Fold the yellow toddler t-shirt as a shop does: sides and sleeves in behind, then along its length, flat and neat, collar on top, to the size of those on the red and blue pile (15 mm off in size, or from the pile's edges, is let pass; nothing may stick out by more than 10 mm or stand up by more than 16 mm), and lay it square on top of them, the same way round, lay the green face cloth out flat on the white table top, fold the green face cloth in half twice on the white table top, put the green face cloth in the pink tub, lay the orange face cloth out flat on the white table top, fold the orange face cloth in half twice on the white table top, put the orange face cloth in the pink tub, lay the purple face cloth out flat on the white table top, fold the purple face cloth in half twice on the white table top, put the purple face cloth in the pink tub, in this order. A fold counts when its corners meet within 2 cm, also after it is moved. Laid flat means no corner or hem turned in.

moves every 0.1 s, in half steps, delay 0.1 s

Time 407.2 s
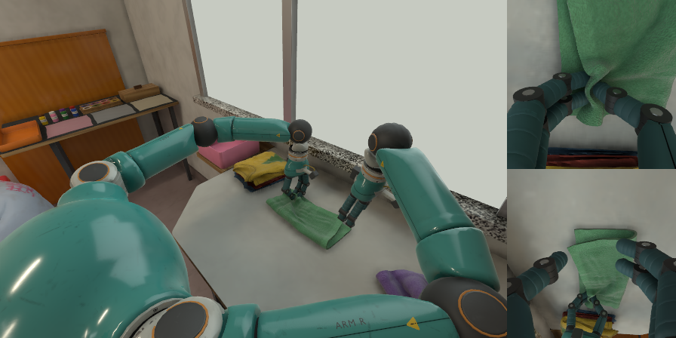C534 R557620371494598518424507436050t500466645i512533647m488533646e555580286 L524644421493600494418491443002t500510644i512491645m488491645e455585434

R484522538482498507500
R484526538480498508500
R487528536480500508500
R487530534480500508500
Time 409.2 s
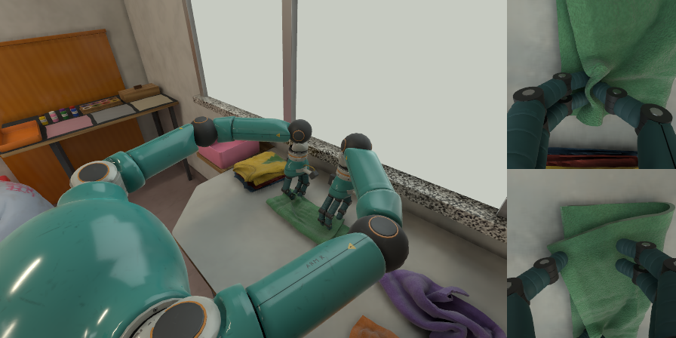C534 R550643387483598486425478438050t500466645i512533647m488533646e546589322 L524644421493600494418491443002t500510644i512491645m488491645e455585434

R510502490
R513500486
R515500487
R515500487
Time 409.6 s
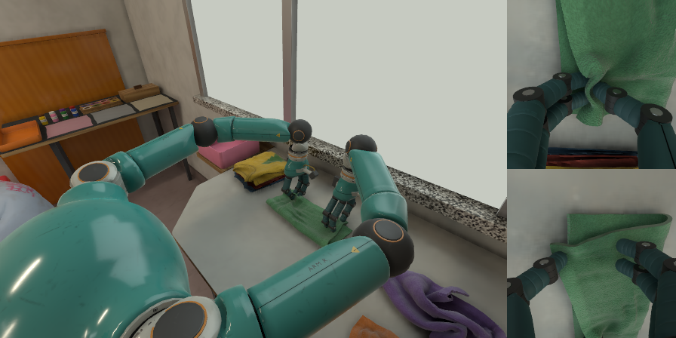C534 R553643385483598486425478437050t500466645i512533647m488533646e547589320 L524644421493600494418491443002t500510644i512491645m488491645e455585434

R515500485
R513500486
R513502488
R510500492
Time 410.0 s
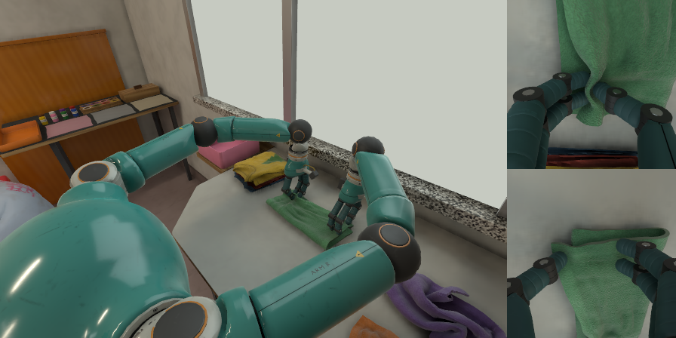C534 R556643382482598486425478437050t500466645i512533647m488533646e548589317 L524644421493600494418491443002t500510644i512491646m488491645e455585434

R505500495
R503500496
hold
R500496500
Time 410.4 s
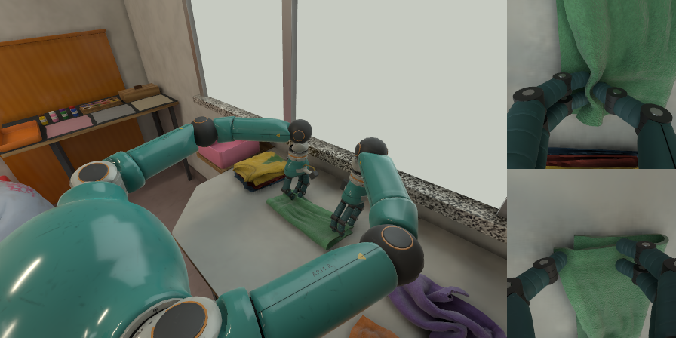C534 R557643381483598486425478438050t500466645i512533647m488533646e549589316 L524644421493600494418491443002t500510644i512491646m488491645e455585434

R500488502
R500480502
R500478500
R500484500
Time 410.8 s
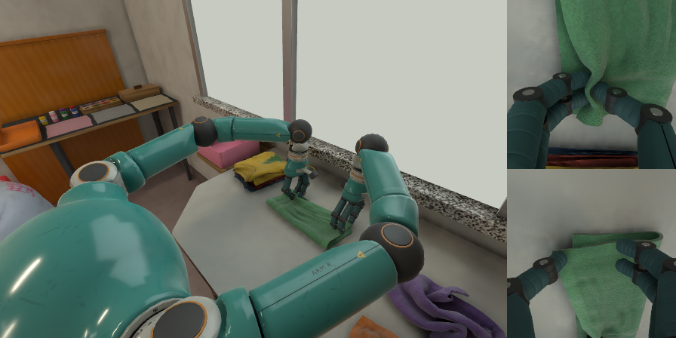C534 R557640381483597486425478438051t500466645i512533647m488533646e548588316 L524644421493600494418491443002t500510644i512491646m488491645e455585434

R500494500
hold
hold
R500502510502500498500t500502500i500498500m500499500
R502506521503498496500t500505499i500496499m500496499
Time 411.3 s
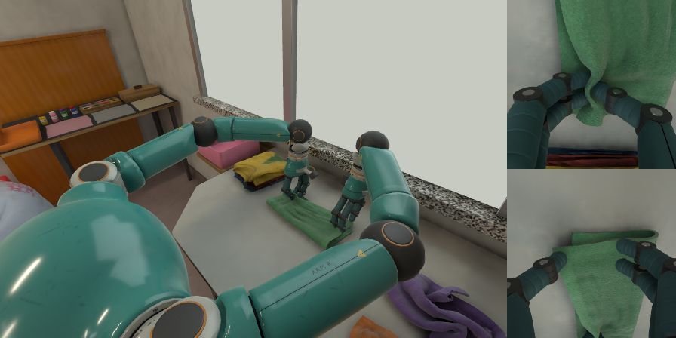C534 R557639381483598486425478438051t500466645i512533647m488533646e548587317 L524644421493600494418491443002t500510644i512491646m488491645e455585434

R503508527505498495500t500501500i500499500m500499500
R503510527505498493500t500504500i500497500m500497500
R502510523506498491500m500498501
R500510518508496491500t500504500i500495500m500496500
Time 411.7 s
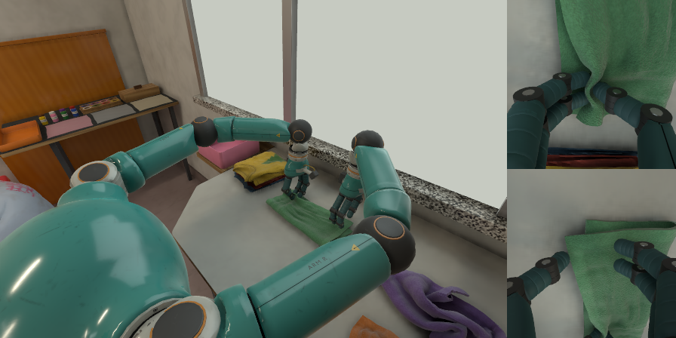C534 R557641387487599490425483436044t500469645i512530646m488531646e547588320 L524644421493600494418491443002t500510644i512491646m488491645e455585434

R500512512t500504500i500495500m500495500
R501512504503498496500t500501500i500499500m500499500
R502512502t500505499i500497499m500496499
R500510500t500501500i500499500m500499500
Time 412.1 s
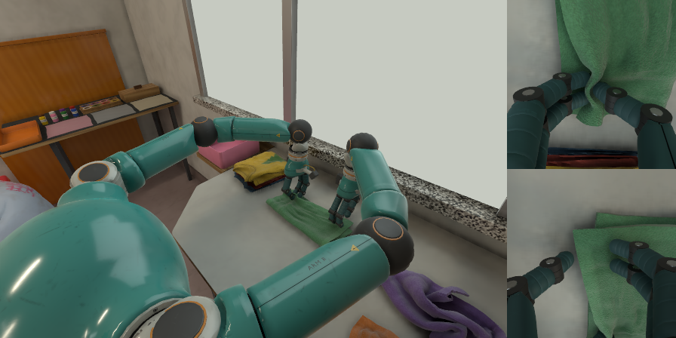C534 R557643389491599493426489434037t500473645i512526646m488527646e547589320 L524644421493600494418491443002t500510644i512491646m488491645e455585434

R500508500t500504499i500496499m500496499
R500506500t500500501i500500501m500500501
Rt500504500i500497500m500497500
Rt500507498i500495499m500495499
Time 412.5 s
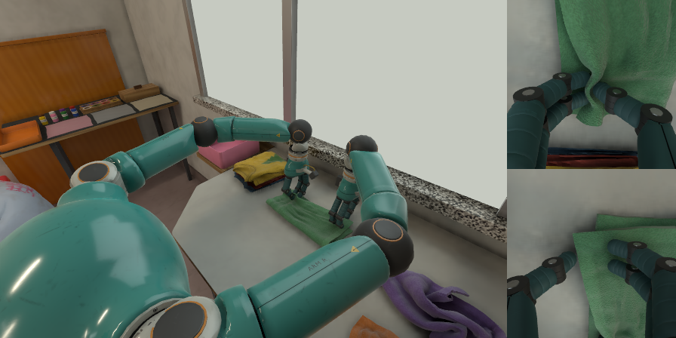C534 R557645389491599493426489434032t500476645i512524646m488525646e547589320 L524644421493600494418491443002t500510644i512491646m488491645e455585434

Rt500506498
Rt500503500i500497500m500497500
Rt500499501
Rt500500501
R498502498t500504499i500496499m500496499
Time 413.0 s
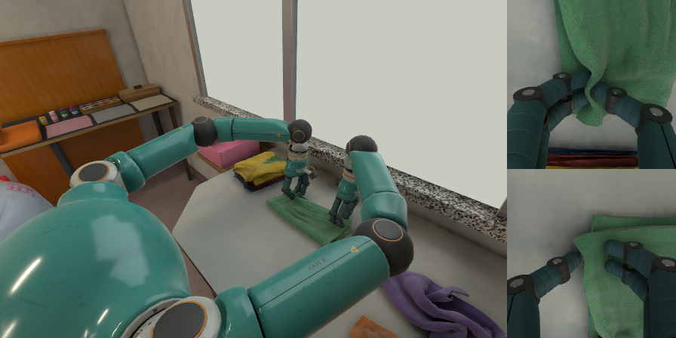C534 R557645389491599493426489434023t500480644i512521646m488521646e547589320 L524644421493600494418491443002t500510644i512491646m488491645e455585434

R497502495t500507498i500494499m500494499
R497500495t500507498i500494499m500494499
R496500497t500506498i500495499m500495499
R496502497t500505499i500495499m500495499
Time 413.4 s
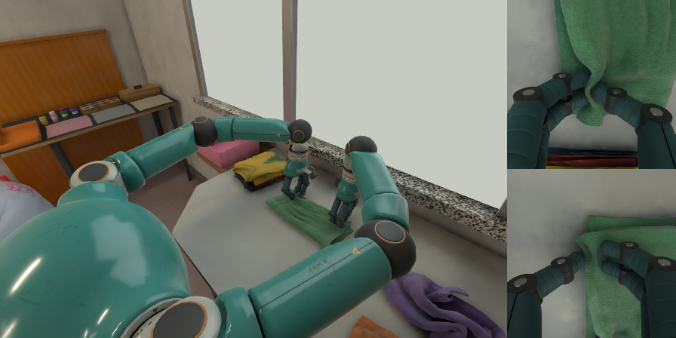C534 R557644389491599493426489434012t500487643i512516645m488516645e547589319 L524644421493600494418491443002t500510644i512491646m488491645e455585434

R496502497m500496499
R496500497t500503500i500496500
R496500497t500503500m500497500
R496500497i500497499
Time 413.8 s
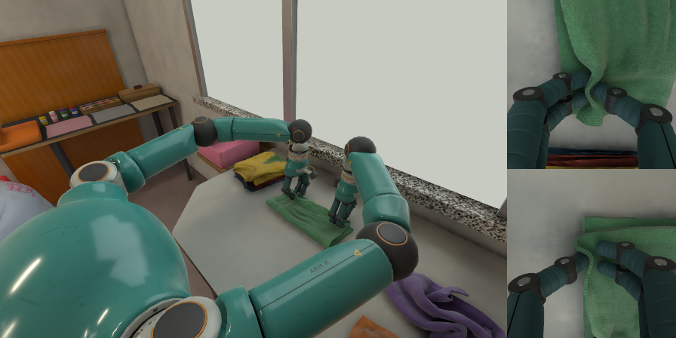C534 R556645388491599493426489434006t500490643i512513645m488513644e548590318 L524644421493600494418491443002t500510644i512491646m488491645e455585434

R496500497t500504499i500496499m500497500e502492492
Rt500504499i500496499m500496499
hold
R500502500t500504498i500496499
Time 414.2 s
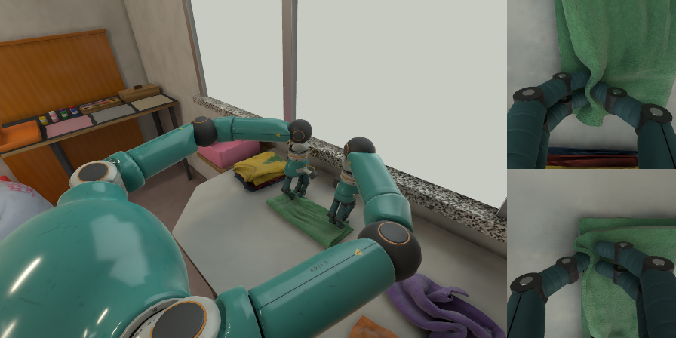C534 R555644387491599493426489434003t500490643i512511645m488510645e548588317 L524644421494600494418491443002t500510644i512491646m488491645e455585433

Rt500505498m500497499
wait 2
Ri500496499
hold
R498500498
hold
R500502500
Ri500496499
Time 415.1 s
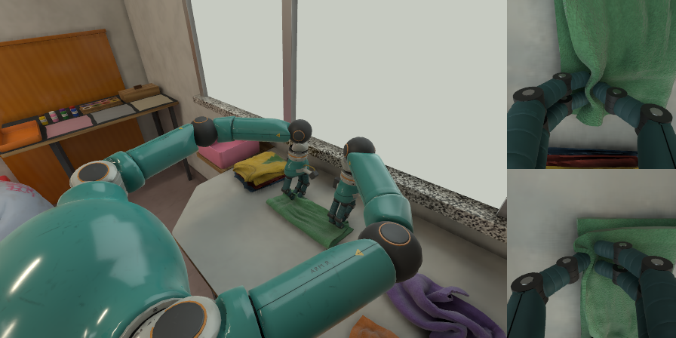C534 R555644387491599493426489434002t500491643i512510645m488510645e548588317 L524644421493600494418491443002t500510644i512491646m488491645e455585433

hold
Rm500497499
R500496500 L500498500
R500490500 L500490500
R498484498 L500484498
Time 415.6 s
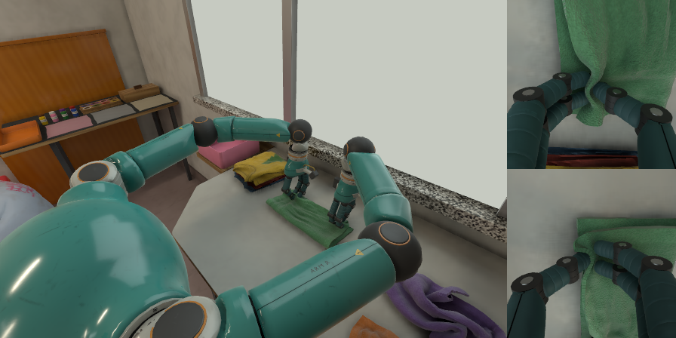C534 R555644387491599493426489434002t500491643i512510645m488510645e548588317 L524644421493600494418491443002t500510644i512491646m488491645e455585433

R496478497 L498482498
R496476497 L498480500
R495476497 L496478499
R493478493 L495478497
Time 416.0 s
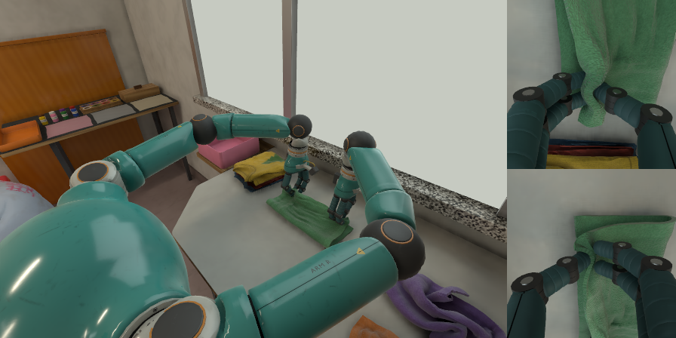C534 R555639387491599493426489434002t500491643i512510645m488510645e548586317 L524640421494600494418491443002t500510644i512491646m488491645e454583434

R490476488 L493476493
R487476485 L492474490
R485476483 L490476488
R484478480 L490478488
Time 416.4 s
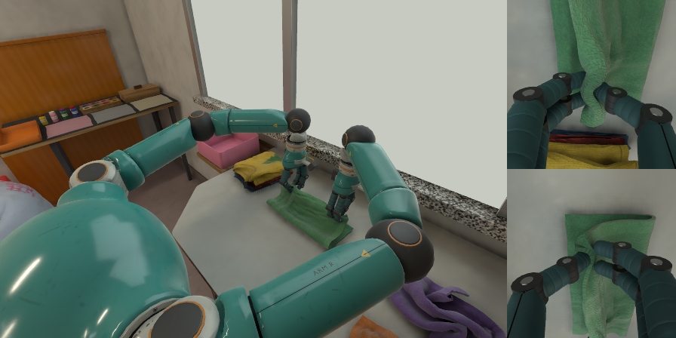C534 R552634384491599493426489434002t500491643i512510645m488510645e549584314 L522634419494600494418492443002t500510644i512491646m488491645e453580434

R482478480 L490478490
R480480478 L488480489
R476482477 L484482487
R478486477 L486486487
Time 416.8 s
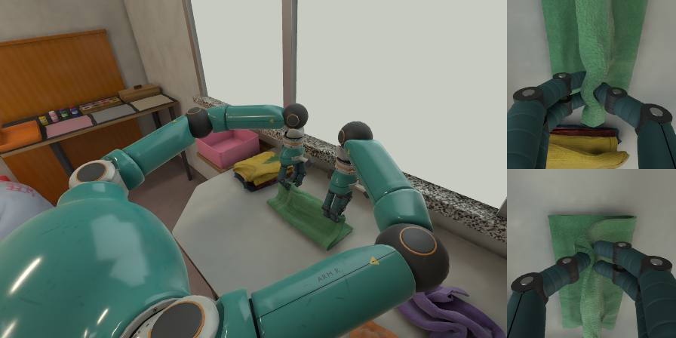C534 R548630379491599493426489434002t500491643i512510645m488510645e551582309 L520630416494600494418492443002t500510644i512491646m488491645e452578435

R485490483 L490490490
R494496491 L497496495
R502506498 L506504501
R509514504 L513514507
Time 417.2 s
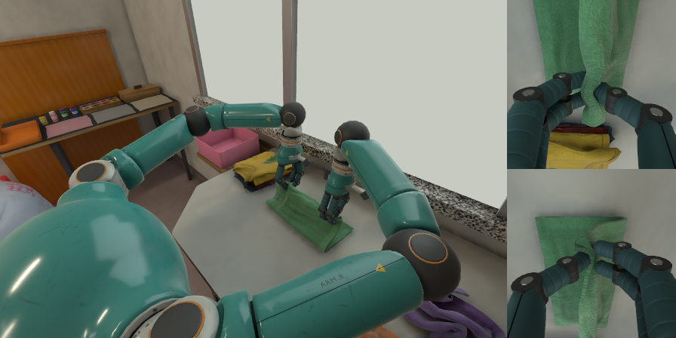C534 R545628376491599493426489434002t500491643i512510645m488510645e552581306 L518628415494600494418492443002t500510644i512491646m488491645e450577436

R515520509 L516522511
R516524509 L518524514
R515524509 L516524511
R513522507 L513522509
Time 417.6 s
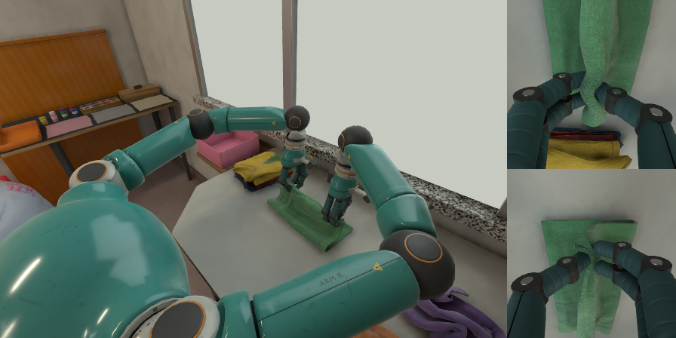C534 R548633378491599493426489434002t500491643i512510645m488510645e552583307 L522632417493600494418491443002t500510644i512491646m488491645e453579434

R511520506 L511520508
R509520506 L511520506
R509518506 L509518506
R507516505 L507516505
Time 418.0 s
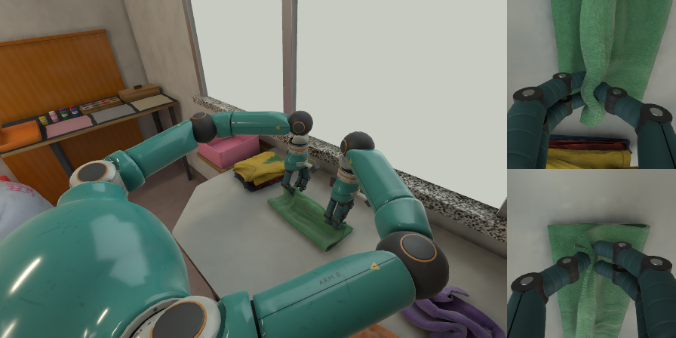C534 R550637379491599493426488434002t500491643i512510645m488510645e551585308 L524637418493600494418491443002t500510644i512491646m488491645e455581433

R505514505 L505514503
R504510503 L504512503
hold
R500502500
